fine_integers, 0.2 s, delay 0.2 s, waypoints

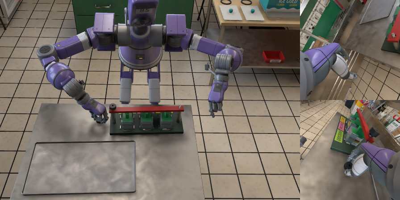R 479 -198 844, 0 0 -100, 28 96 0, 25, tips 15 25 124, 24 65 126, 6 66 125, -10 40 65. L 551 349 993, 12 22 -97, -88 48 -1, 35, tips 15 -12 125, 15 -81 125, 6 -43 74, -10 -40 66. Base. Camera 1535 15 2019, -71 2 -70, 1 100 3
47925,-19805,84429,4496,31083,31,2501,1514,2539,12427,2393,6497,12573,629,6584,12514,-995,4031,6492,55056,34934,99318,-14927,25058,1796,3456,1530,-1246,12458,1523,-8055,12541,631,-4348,7400,-994,-4012,6606,0,0,0

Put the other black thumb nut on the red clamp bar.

47925,-19788,90984,4501,31084,32,1001,1514,3039,12327,2293,6097,12473,628,6288,12386,-994,4031,6067,55068,34915,99279,-14926,25058,1795,3479,1545,-1359,12455,1430,-8040,12539,633,-4349,7411,-993,-4011,6616,45,-13,0
